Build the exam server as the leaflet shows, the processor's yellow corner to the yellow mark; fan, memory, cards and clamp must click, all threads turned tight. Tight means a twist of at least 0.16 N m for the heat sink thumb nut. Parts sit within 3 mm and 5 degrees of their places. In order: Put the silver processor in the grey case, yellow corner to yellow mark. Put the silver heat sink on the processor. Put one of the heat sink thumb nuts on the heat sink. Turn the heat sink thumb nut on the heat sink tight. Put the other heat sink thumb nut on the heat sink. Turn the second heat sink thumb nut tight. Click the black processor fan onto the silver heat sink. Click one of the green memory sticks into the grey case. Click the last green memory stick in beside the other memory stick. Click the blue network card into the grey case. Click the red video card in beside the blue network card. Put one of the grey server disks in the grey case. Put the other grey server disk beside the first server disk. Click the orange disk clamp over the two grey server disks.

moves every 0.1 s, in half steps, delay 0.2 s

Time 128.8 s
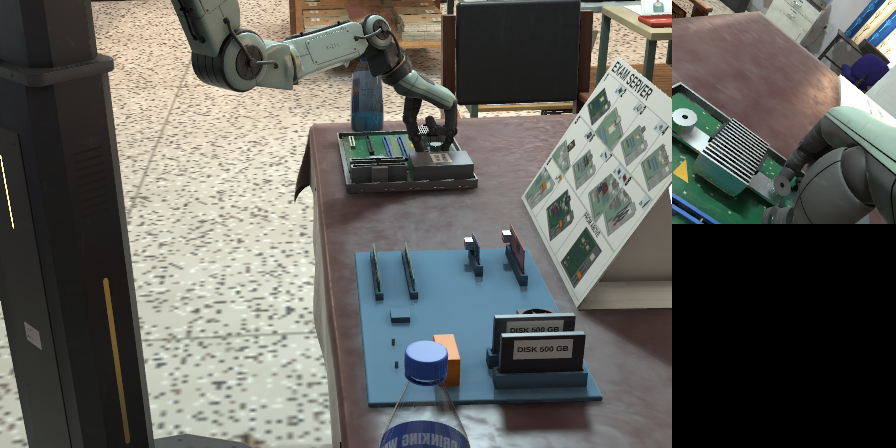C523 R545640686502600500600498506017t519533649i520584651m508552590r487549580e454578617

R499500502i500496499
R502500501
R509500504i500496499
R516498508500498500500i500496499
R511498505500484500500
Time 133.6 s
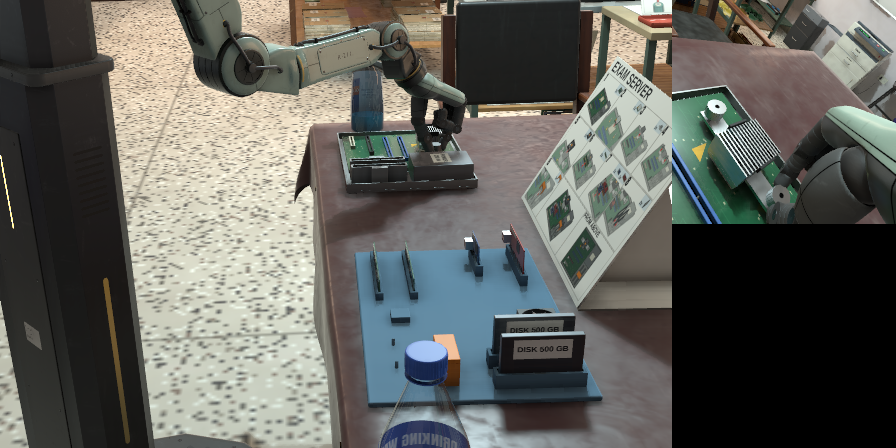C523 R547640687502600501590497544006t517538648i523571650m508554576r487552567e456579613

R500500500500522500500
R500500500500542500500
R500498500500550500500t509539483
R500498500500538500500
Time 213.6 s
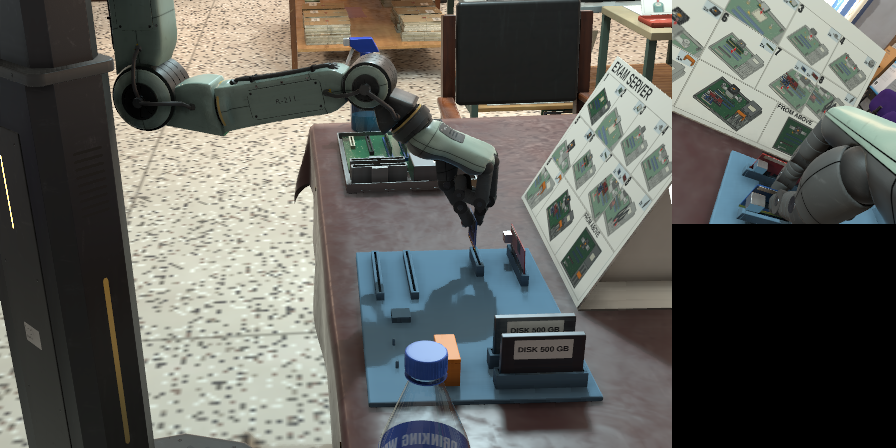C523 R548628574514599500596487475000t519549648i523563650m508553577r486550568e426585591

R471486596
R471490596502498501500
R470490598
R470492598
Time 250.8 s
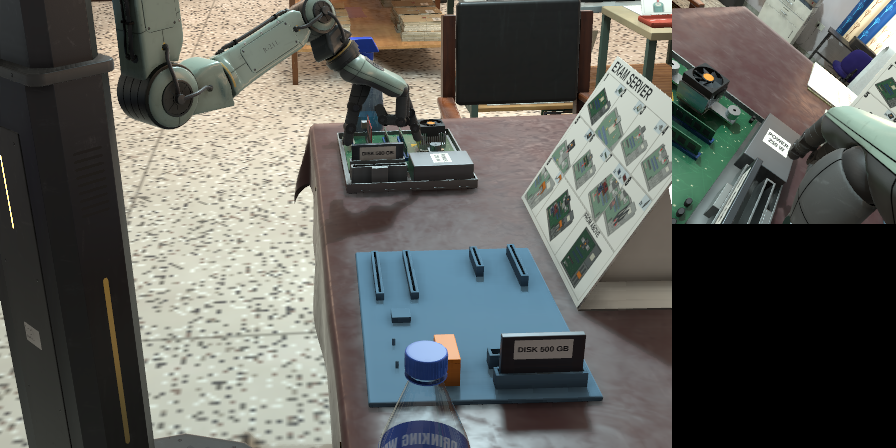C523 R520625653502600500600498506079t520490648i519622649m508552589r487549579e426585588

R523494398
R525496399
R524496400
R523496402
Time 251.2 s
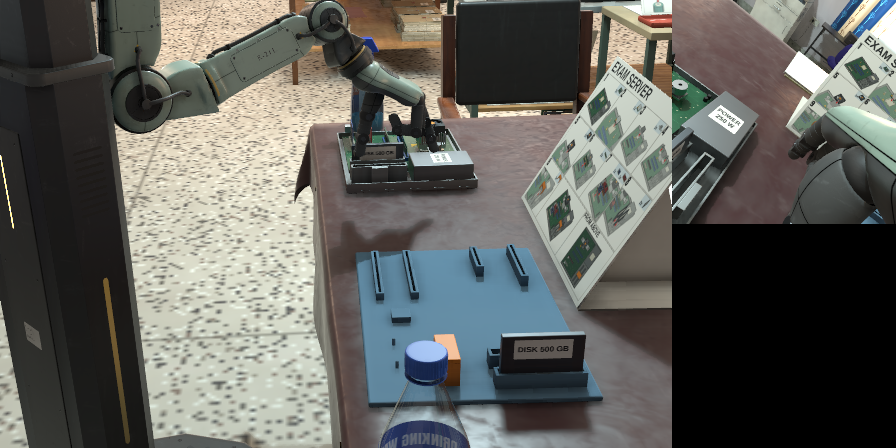C523 R525623630502600501600498505079t520490648i519622649m508552589r487549579e418584585

R523496402
R523498402497502501500
R524498400
R525500399
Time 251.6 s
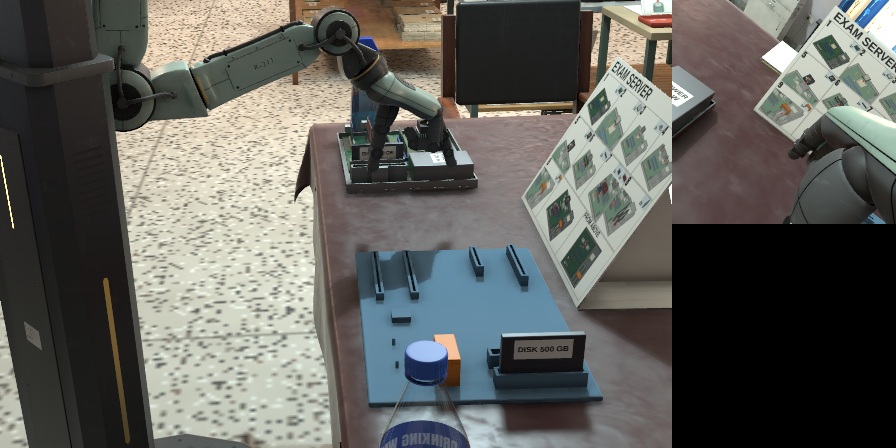C523 R531622607502600501600498505079t520490648i519622649m508552589r487549579e417584589

R525498399
R523498398498502499500
R523500398
R525500399
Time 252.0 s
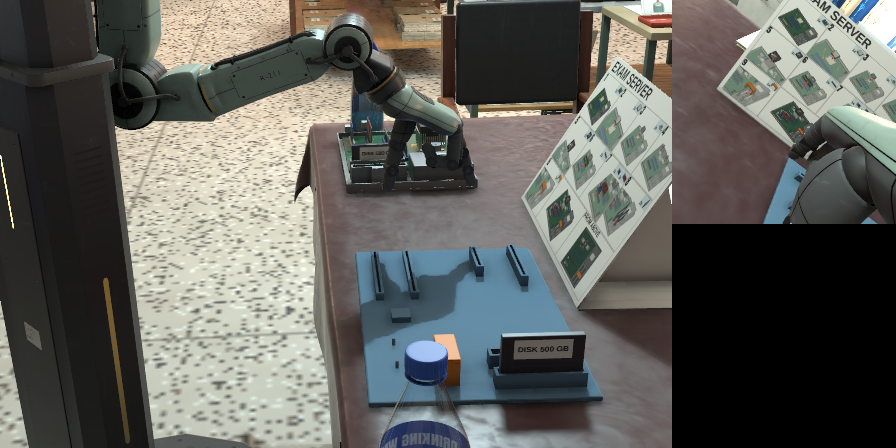C523 R536622585502600501600498505079t520490648i519622649m508552589r487549579e423585591

R526498397
R524498396499502502500
R523500398
R523500398
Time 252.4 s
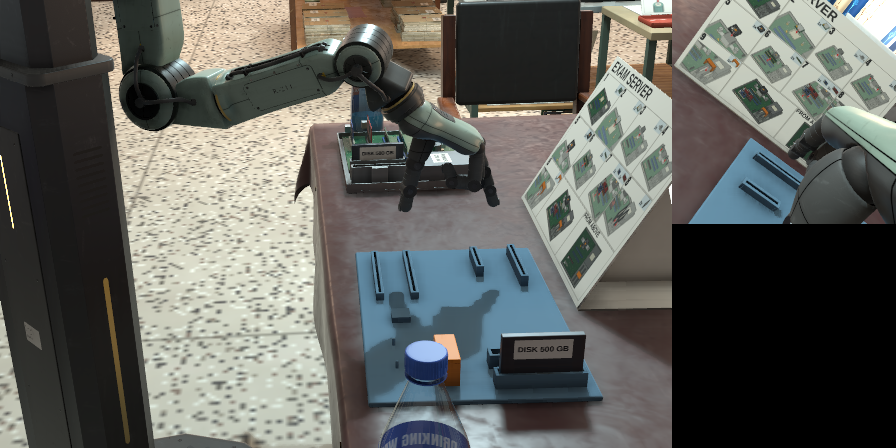C523 R541622561502600501600498504079t520490648i519622649m508552589r487549579e435585587

R523500398
R523502398
R525502399
R525500399497502501500
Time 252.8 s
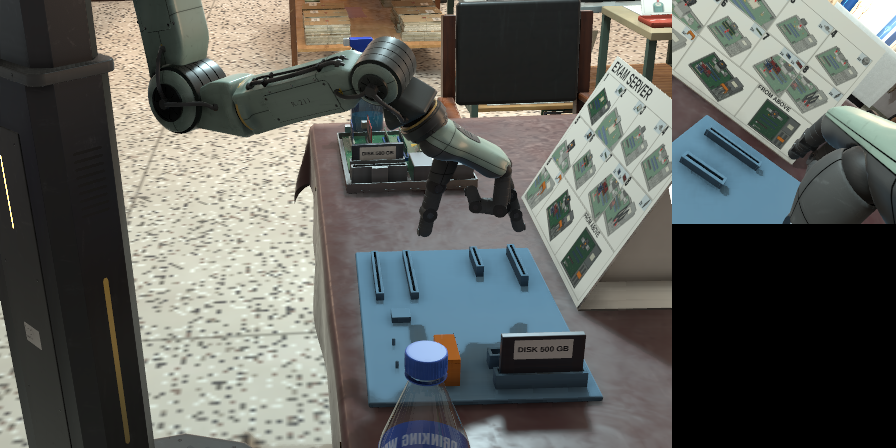C523 R547622538502600501600498504079t520490648i519622649m508552589r487549579e448582577

R524500396
R523502398498502499500
R522504399
R523504398
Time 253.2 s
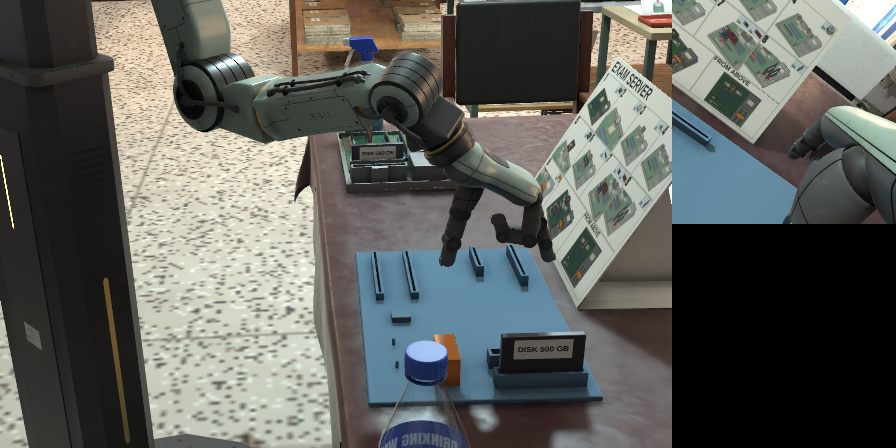C523 R552622515501600501600499503079t520490648i519622649m508552589r487549579e459577563

R524504403
R522506411
R515512435
R510514461
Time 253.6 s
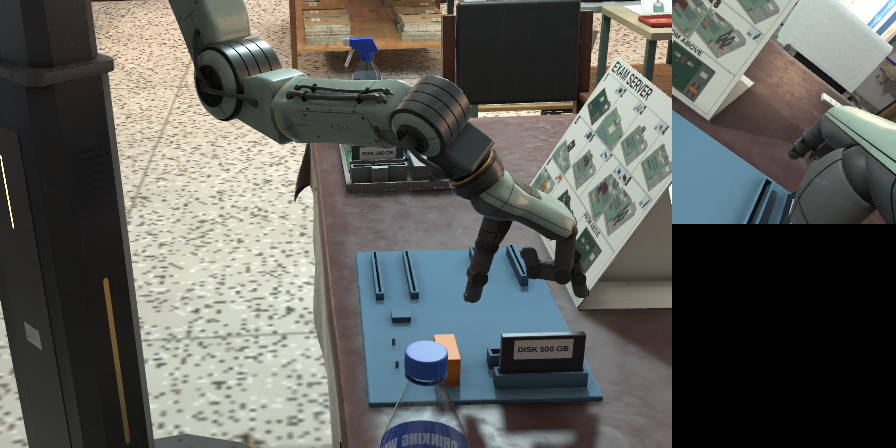C523 R557624493501600501600499503079t520490648i519622649m508552589r487549579e469566547

R504510483
hold
hold
hold
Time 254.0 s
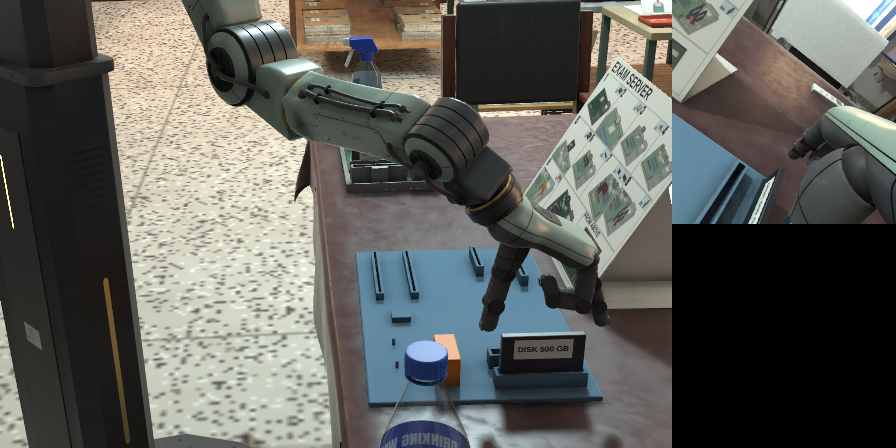C523 R559626485502600501600498503079t520490648i519622649m508552589r487549579e471563543

R500502500
hold
hold
hold
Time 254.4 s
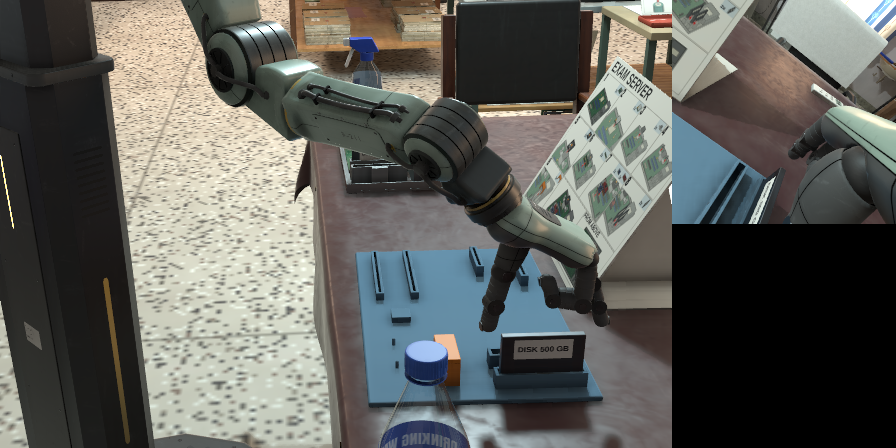C523 R559626485502600500600498503079t520490648i519622649m508552589r487549579e471563543

R500512500
R500526500
R500530500
R500524500
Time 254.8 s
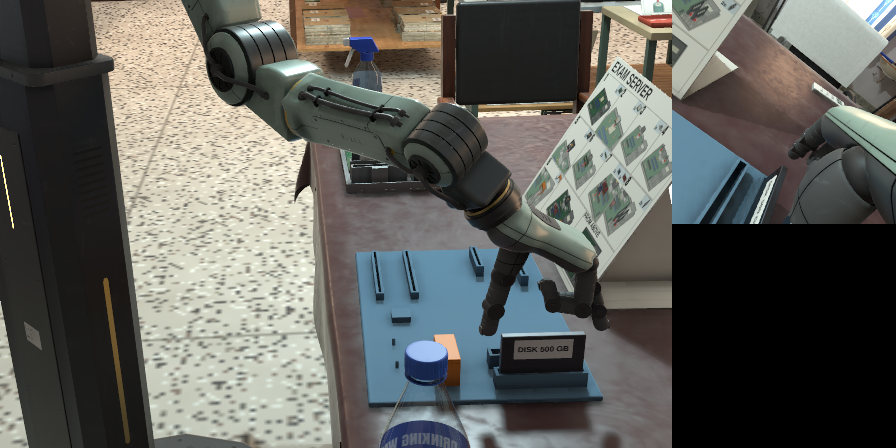C523 R559629485502600500600498503079t520490648i519622649m508552589r487549579e471563543

R500512500
hold
hold
Rt499504501i500496501
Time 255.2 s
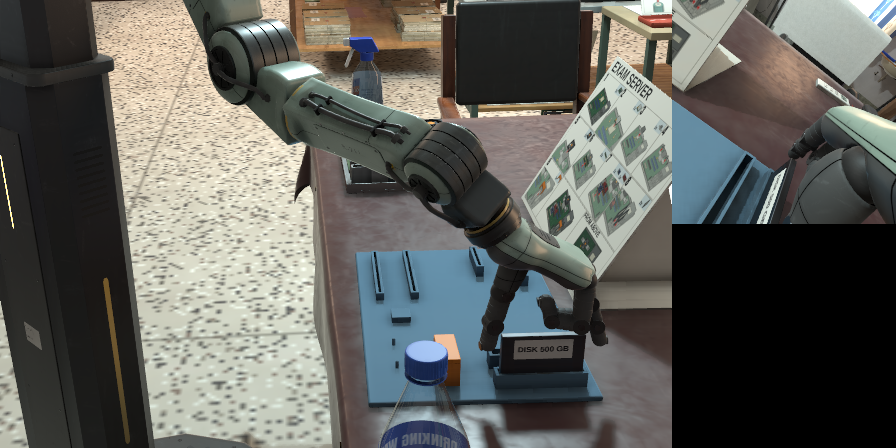C523 R559632485502600500600498503079t520490648i519622649m508552589r487549579e472562542

Rt499507501i500493501
Rt500507500
Ri500496500
R500500500t500503500i500496500
Rt500499500i500496500
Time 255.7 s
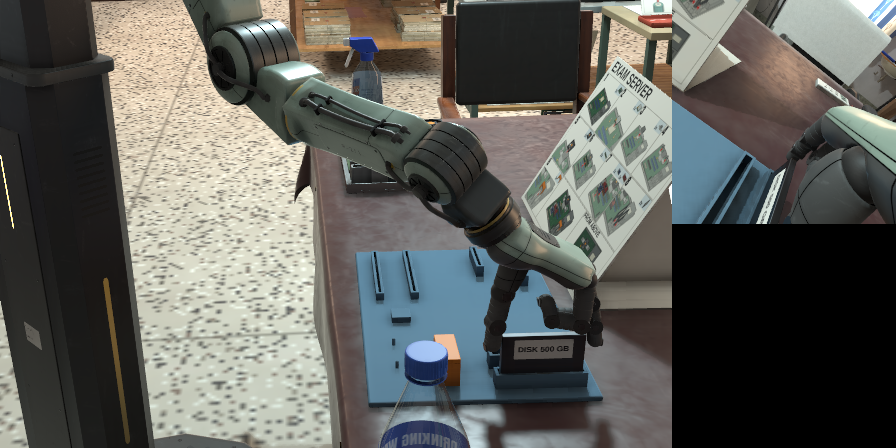C523 R559633485502600500600498503068t520497649i519615650m508552589r487549579e472562542

Rt500507501i500496501
Rt501518502i501487502m500500497r500500497
Rt501529501i502477502m500500496r500500496
Rt501528500i502474501
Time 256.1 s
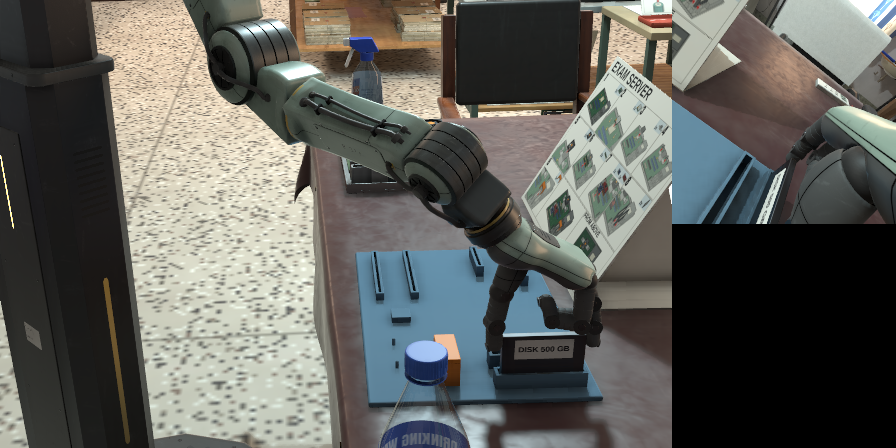C523 R559633485502600500600498503065t520499649i519613651m508552588r487549578e472562542

Rm500500496r500500497
Ri501474501m500500496r500500497
Rm500500496r500500497
Rm500500496r500501497
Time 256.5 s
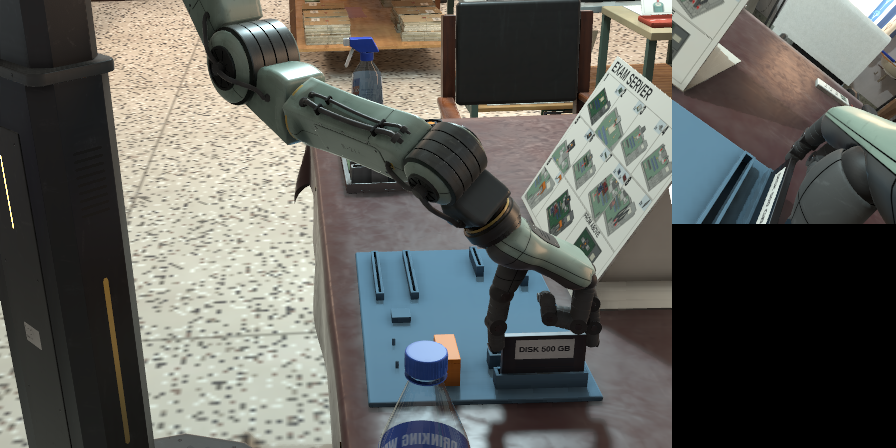C523 R559633485502600500600498503064t520500649i520613651m508552582r487549574e472562542

Rm500500496r500501497
hold
Rm500501497r500501497
hold
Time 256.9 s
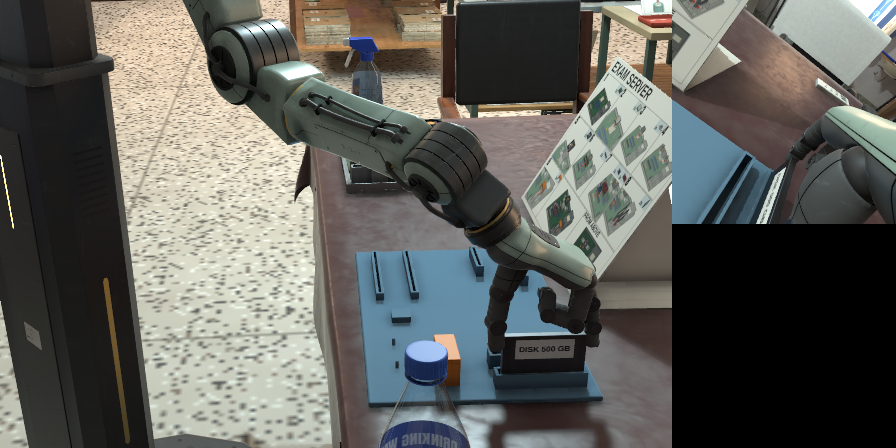C523 R559633485502600500600498503064t520500649i519612651m508552578r487550570e472562542

hold
R500482500m500501499r500501499
R499464502
R499450509
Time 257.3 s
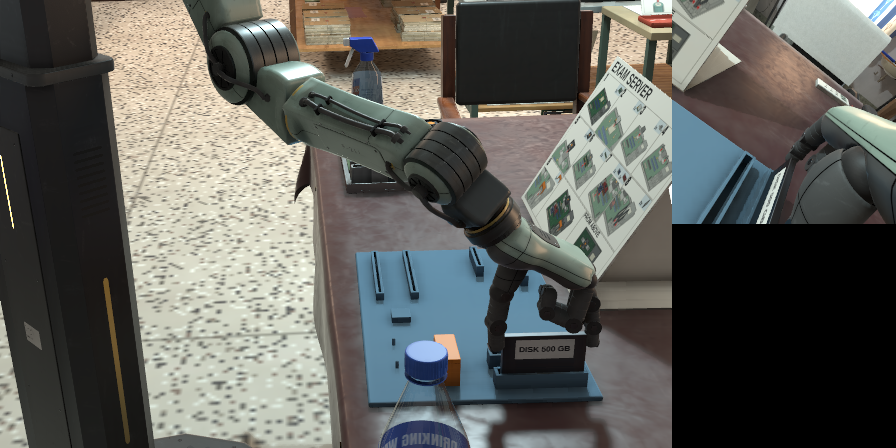C523 R559630485502600500600498503065t520500649i519612651m508554576r487551568e471562542

R495444521
R490448544
R484454564
R480464580
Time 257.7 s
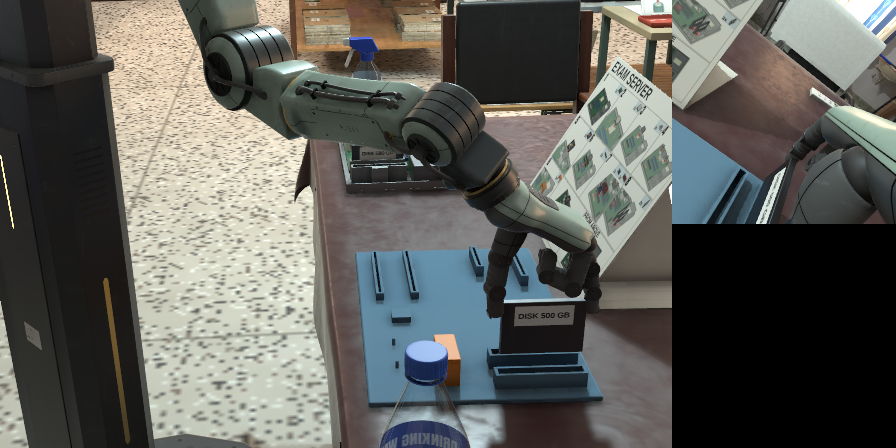C523 R558618492502600500600498503065t520500649i519613651m508554576r487551568e468567547

R478470594
R476478600
R477484602
R477488602
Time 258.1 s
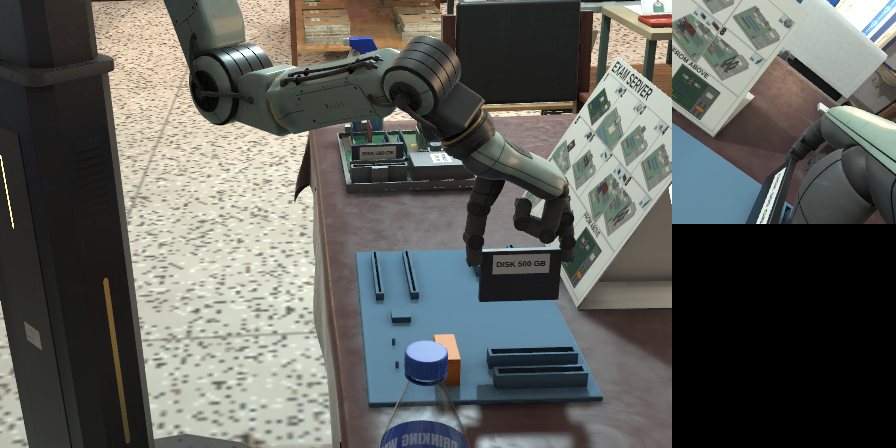C523 R553612512502600499600498502065t520500649i519613651m508554576r487551568e460575561

R474490603502498501500
R474494603
R476496604
R476498604
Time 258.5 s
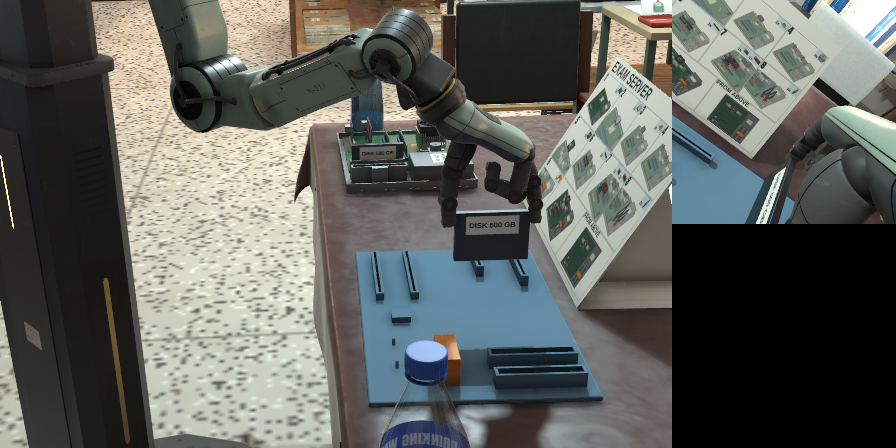C523 R548610532502600499600498503065t520500649i519613651m508554576r487551568e451581575

R477498602502498501500
R475500601
R475500601
R475502601
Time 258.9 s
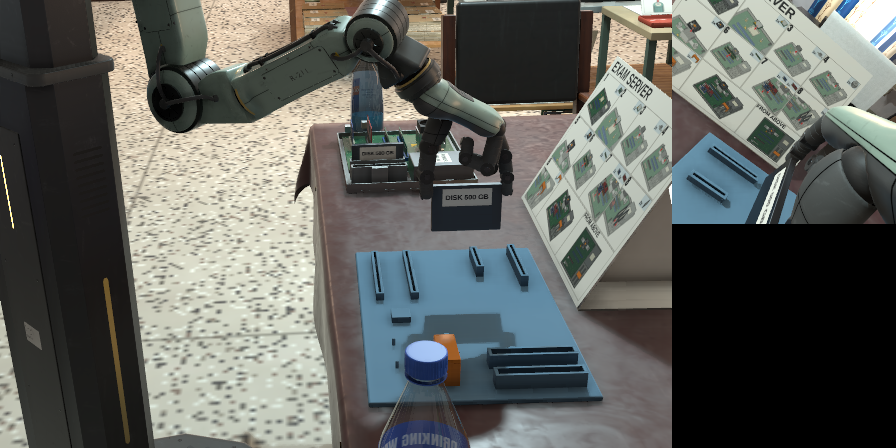C523 R542610555502600499600498503065t520500649i519613651m508554576r487551568e439584585

R475502601
R474502603502498501500
R475504601
R475506601
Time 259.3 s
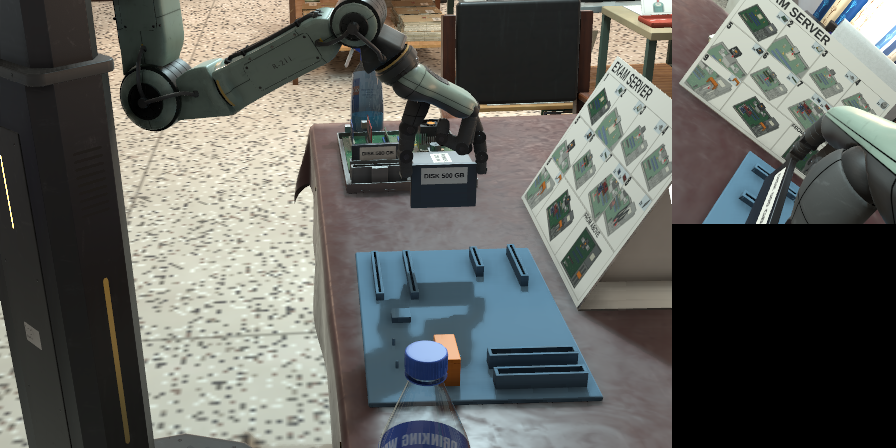C523 R537610578501600499600499504065t520500649i519613651m508554576r487551568e428585591

R475506601503498499500
R476506600
R477506598
R478508596
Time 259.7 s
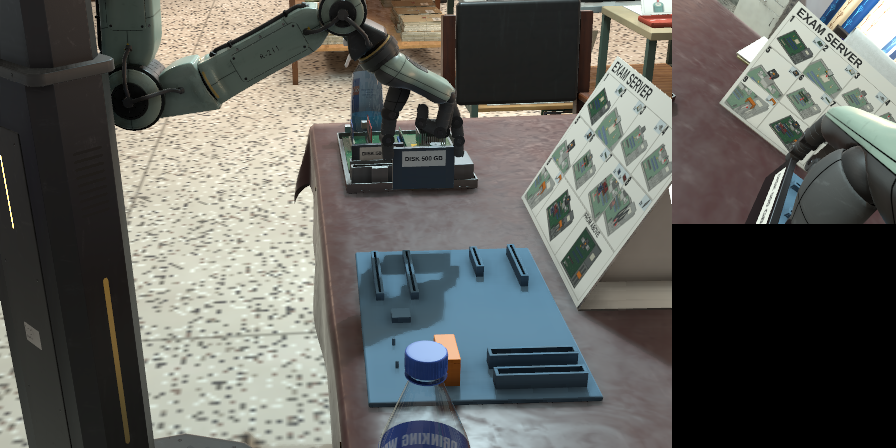C523 R530612604502600499600498504065t520500649i519613651m508554576r487551568e420584590

R477508598
R476508597502498501500
R476510600
R478512601
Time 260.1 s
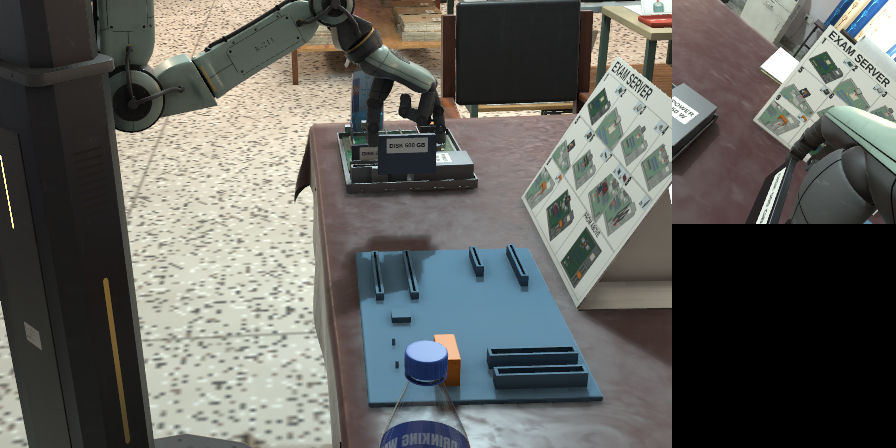C523 R526613623502600499600498505065t520500649i519613651m508554576r487551568e420584586

R475512601
R476514597
R477514591502498501500
R483516575
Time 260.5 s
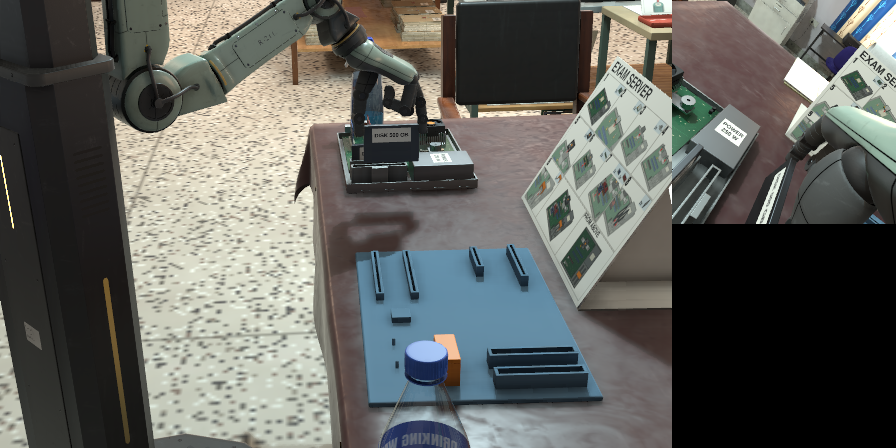C523 R520616645502600499600498505065t520500649i519613651m508554576r487551568e426585587

R489518548
R495516525
hold
hold
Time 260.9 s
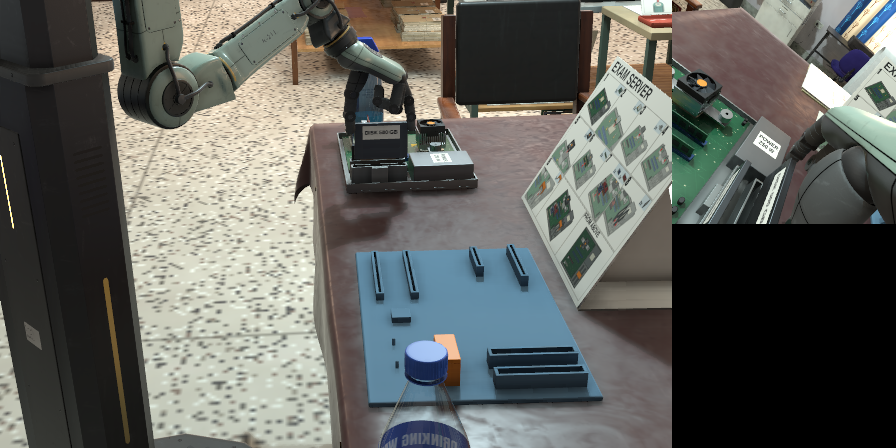C523 R518620657502600499600498506065t520500649i519613651m508554576r487551568e430585591

hold
hold
R498502499503498499500
R497504498
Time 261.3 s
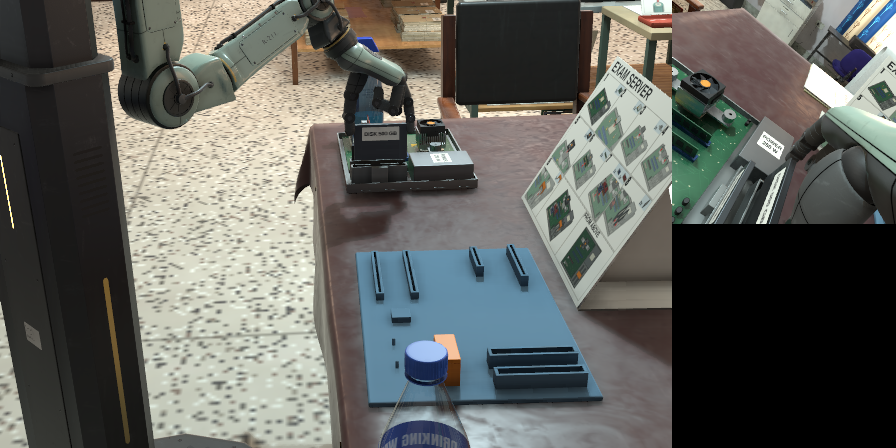C523 R518620657501600500600499506065t520500649i519613651m508554576r487551568e430585591

R497506498500498500500
R498508499
R500510500
R500512500
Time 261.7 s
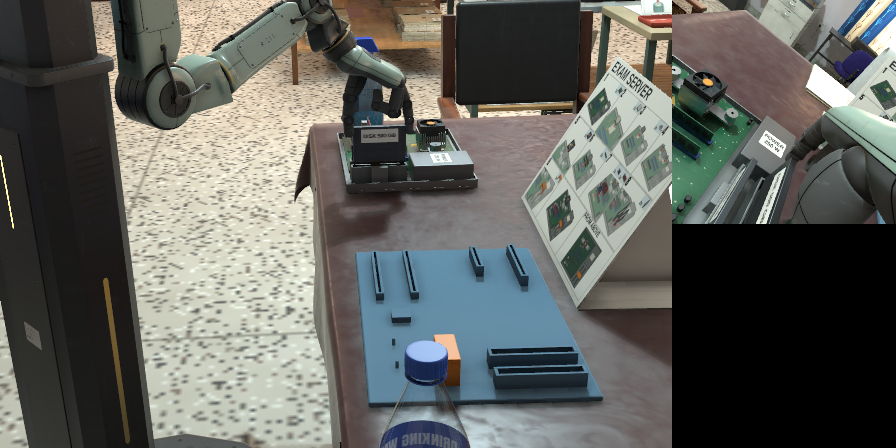C523 R517622657502600501600498507065t520500649i519613651m508554576r487551568e428585589

R500512500
R500510500
hold
hold
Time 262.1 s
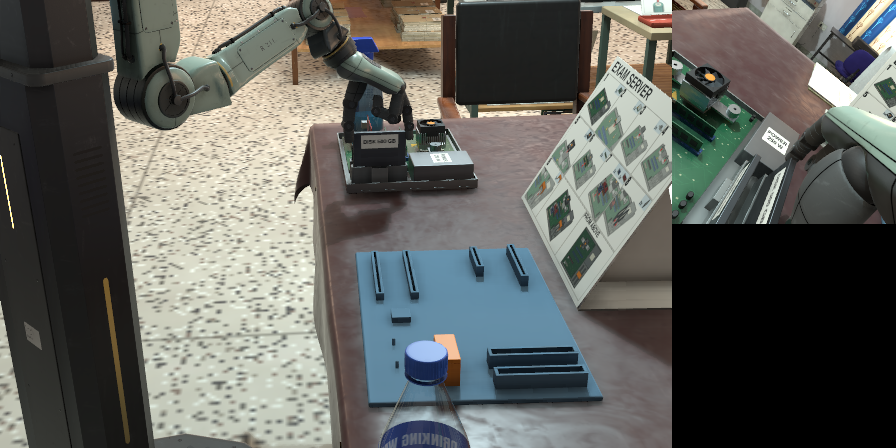C523 R517625657502600501600498507065t520500649i519613651m508554576r487551568e428585589

hold
R500500500
R500504500
R500514500
R500520500
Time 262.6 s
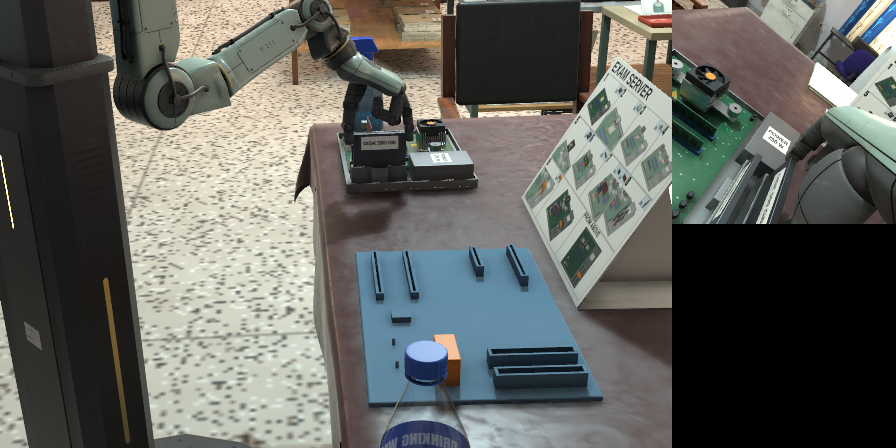C523 R517625657502600501600498507065t520500649i519613651m508554576r487551568e428585589

R500522500
R500522500
R500522500
R500518500
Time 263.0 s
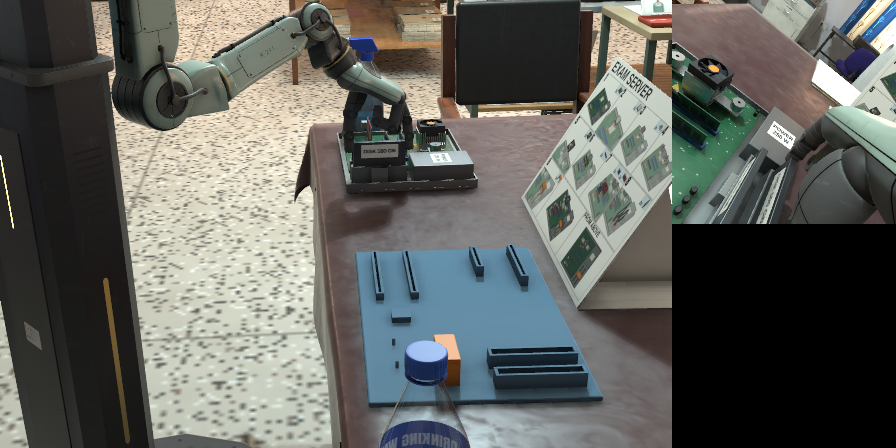C523 R517631657502600501600498507065t520500649i519612651m508554576r487551568e428585588

R501512498
R501508498
hold
R500502500
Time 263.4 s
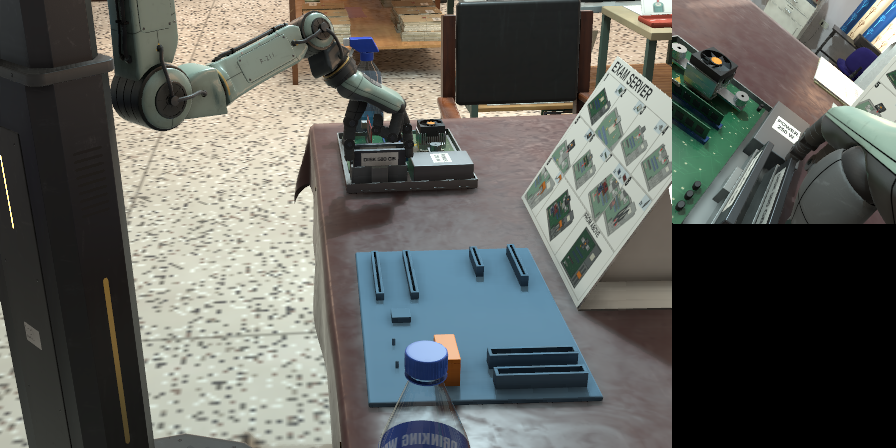C523 R517633657502600501600498507065t520499649i519612651m508554576r487551568e427585588

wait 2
Rt500514501i500487501
R500500500t500501500i500500501
Rt500499500i500501500
hold
Rt500499500i500499500
Ri500501500
Rt500496500i500504500m500500501r500500501
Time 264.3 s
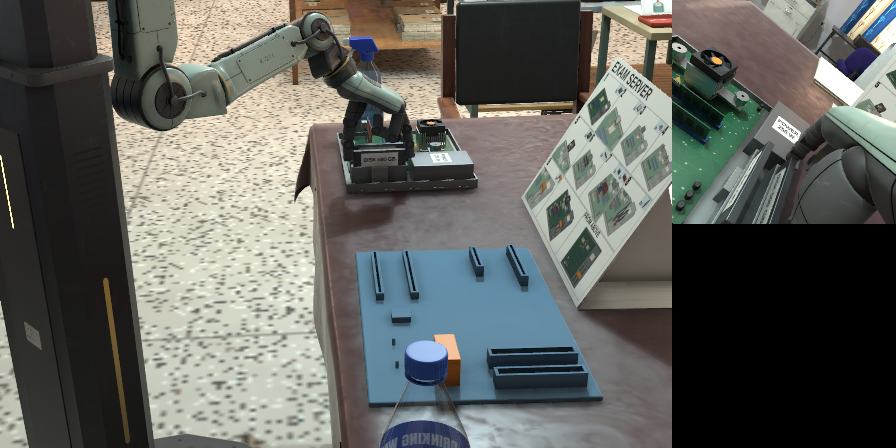C523 R517633657502600501600498507069t520497649i519615650m508554576r487551568e427585588

Rt500494500i501507499m500499506r500498505
Rm500498509r500499506
R500496500i500502500m500498509r500499506
R500476500m500500507r500499506
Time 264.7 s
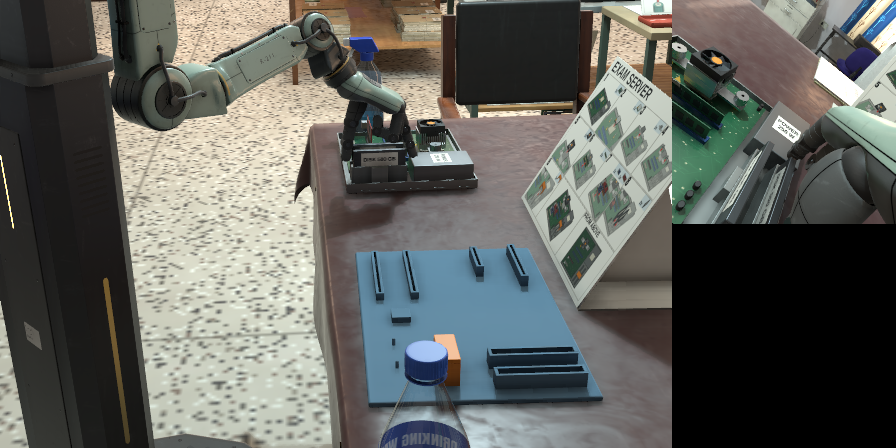C523 R517633657502600501600498507077t520491648i520621650m508553581r487550572e427585588

R501450496t500503500i500499500m500500505r500498506
R502428482t500506500i500496500r500499504
R503418463t500509500i500492500
R505426438500502500500t500510500i500490500
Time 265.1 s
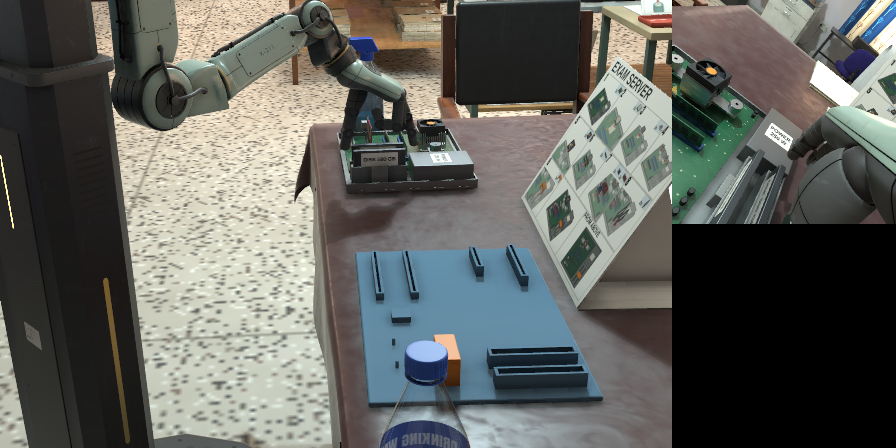C523 R517623656502600501600498507073t520494649i520619650m508552589r487548579e427585588

R507440418t500511500i500490500
R509456405498502499500t500511500i500490500
R508468399t500511500i500490500
R508480402t500511500i500489500
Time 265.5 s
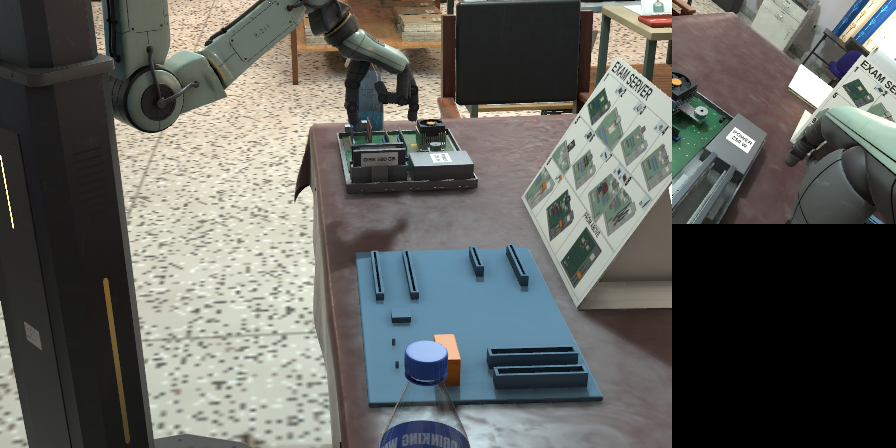C523 R519609639502600501600498506053t520507649i520606650m508552589r487548579e422584585

R509488405497502501500t500510500i500489500
R508492406t500510500i500489500
R508496409498504499500t500509500i500489500
R509498412t500508500i500496500
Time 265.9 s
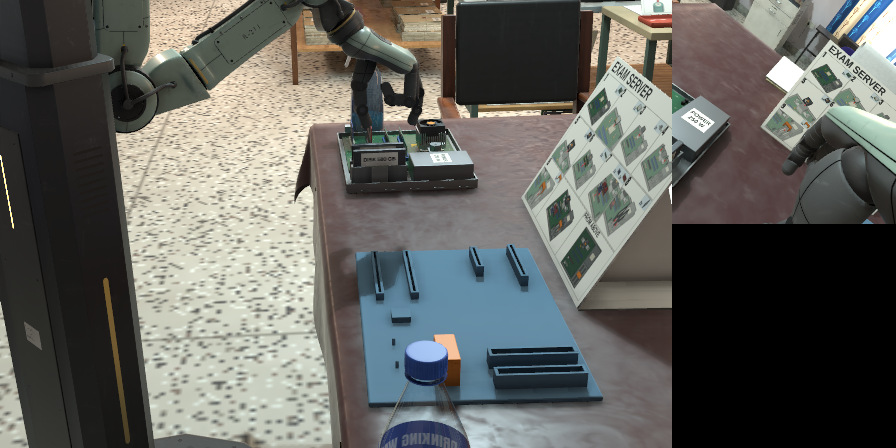C523 R520605617502600501600498506034t520520649i520592650m508552589r487548579e415584585

R507500411t500502500i500496500
R507502411498502499500t500502500
R509506412t500504499i500494499m500500499r500500499
R509508412t500501500i500499500m500501500r500500501
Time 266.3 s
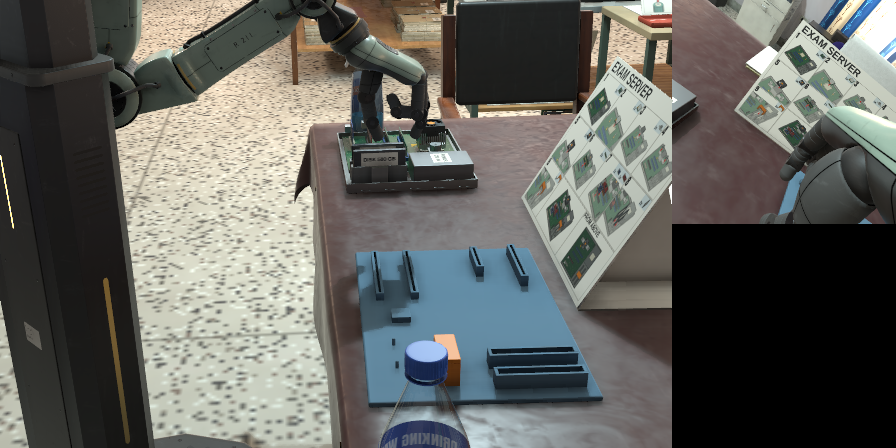C523 R522605597503600501600497504024t520526649i520586650m508552589r487548579e412583590

R509508412497502501500t500504499i500496499r500501500
R508510409497504501500t500499500i500501500r500500501
R508512402
R509514397498502499500i500502501
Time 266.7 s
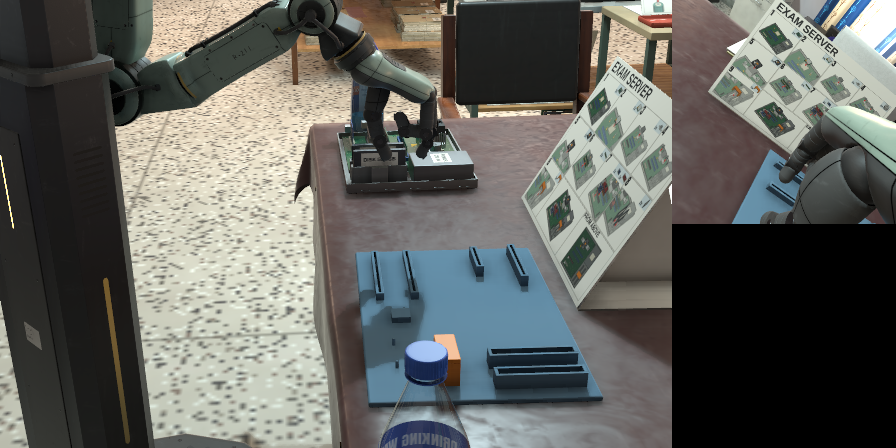C523 R524607577503600501600497503020t520529648i520583649m508553589r487549580e417584594

R509516397
R509518397497502501500
R510518396
R509520397498504499500
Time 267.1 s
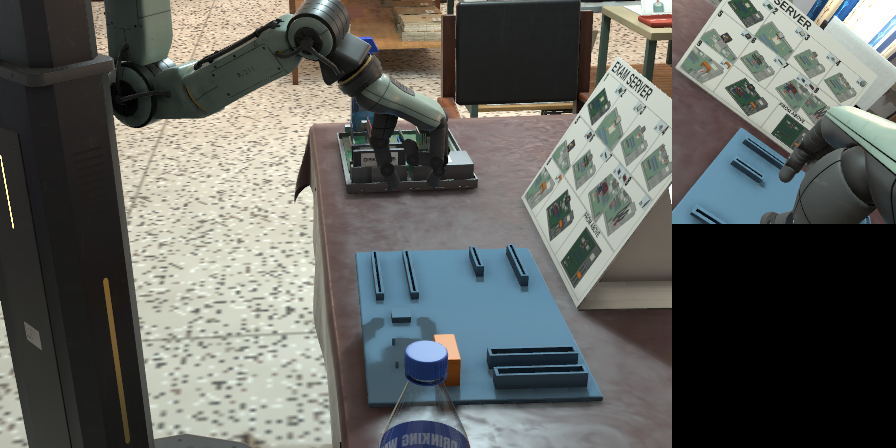C523 R526611554504600501600496502022t520528648i520585650m508553589r487548580e427585592

R509522397
R509524397
R509524397497502501500
R508526399
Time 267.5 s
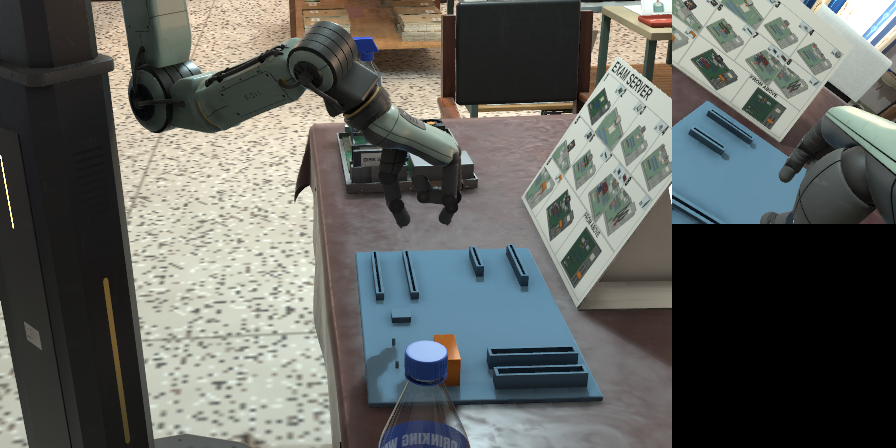C523 R528616530504600501600496501022t520528648i520585650m508553589r487548580e437584583

R509530400
R509532400498502499500
R509534405498504499500
R509538412
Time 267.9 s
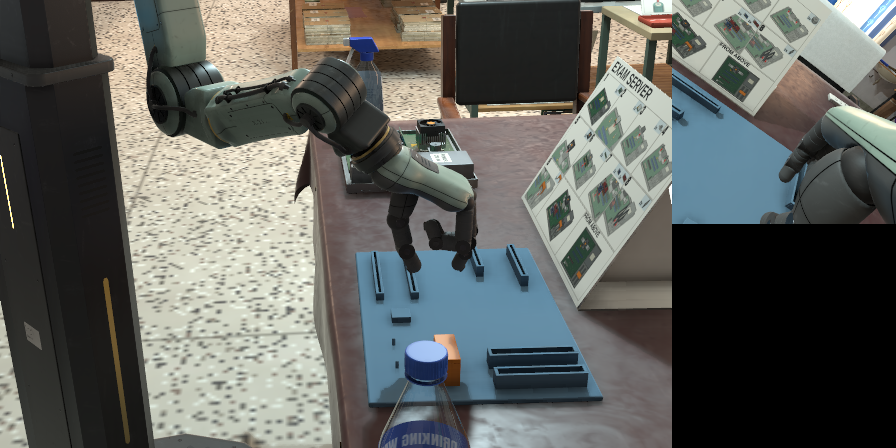C523 R530623508504600501600496500023t520528648i520585650m508553589r487548580e445581569

R506540430
R504536459
R502526482
R501514496
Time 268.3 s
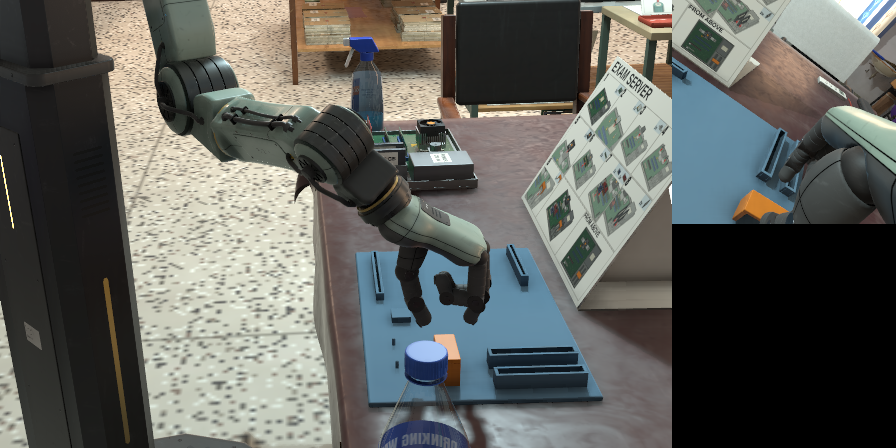C523 R531631492504600501600496498023t520528648i520585650m508553589r487548580e451577558

hold
hold
hold
R500512500
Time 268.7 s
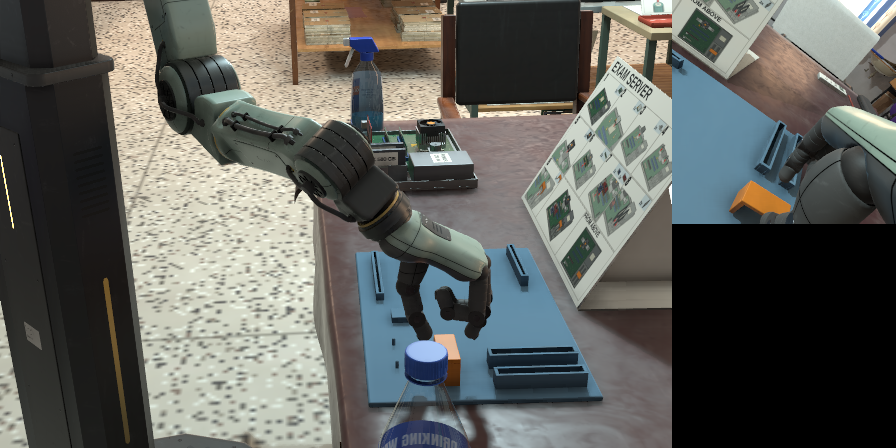C523 R531633491505600500600495498023t520528648i520585650m508553589r487548580e451577558

R499526502
R499528502
R499524502
R500514500
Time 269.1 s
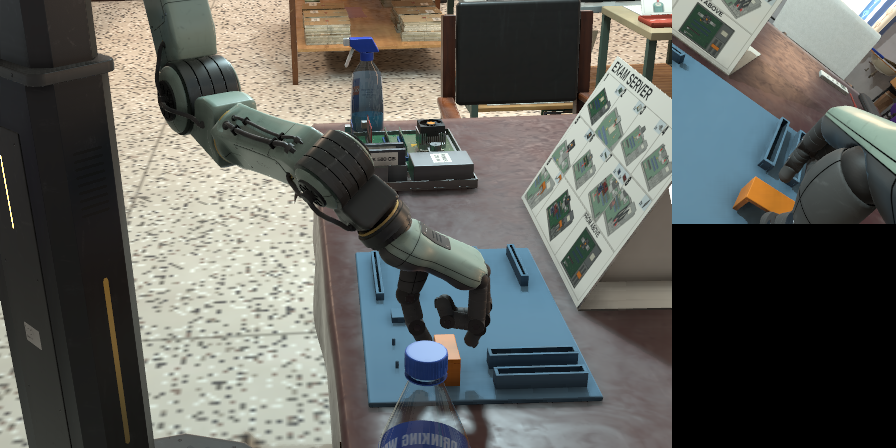C523 R531638491505600500600495498023t520528648i520585650m508553589r487548580e451577558

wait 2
Rt500501500i500498500
Rt499504500i500495500
Ri500495500
Rt500504500i501495500
